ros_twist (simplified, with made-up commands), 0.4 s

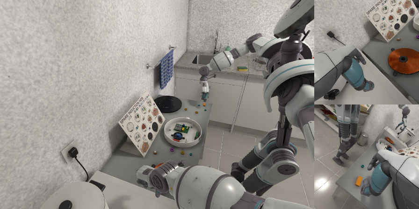R 416 -493 849, 0 -1 -100, -17 99 -1, 22, tips 24 29 133, 25 87 135, 9 54 90. L 522 500 955, 1 0 -100, -95 31 -1, 50, tips 21 -10 153, 21 -106 155, 8 -54 93. Base. Camera 301 879 1702, 33 -76 -56, -93 -37 -4

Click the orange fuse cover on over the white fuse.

right_twist: {linear: {x: 0.000, y: -0.012, z: -0.002}, angular: {x: 0.01, y: 0.00, z: 0.01}}
right_gripper: {position: 0.027}
right_thumb: {thumb_x: 0.000, thumb_y: -0.008, thumb_z: 0.001}
right_index: {index_x: -0.001, index_y: 0.009, index_z: 0.003}
right_middle: {middle_x: 0.000, middle_y: 0.000, middle_z: 0.007}
left_twist: {linear: {x: 0.000, y: 0.000, z: 0.000}, angular: {x: 0.00, y: 0.00, z: 0.00}}
left_gripper: {position: 0.049}
left_thumb: {thumb_x: 0.000, thumb_y: 0.000, thumb_z: 0.000}
left_index: {index_x: 0.000, index_y: 0.000, index_z: 0.000}
left_middle: {middle_x: 0.000, middle_y: 0.000, middle_z: 0.000}
cmd_vel: {linear: {x: 0.000, y: 0.000}, angular: {z: 0.000}}
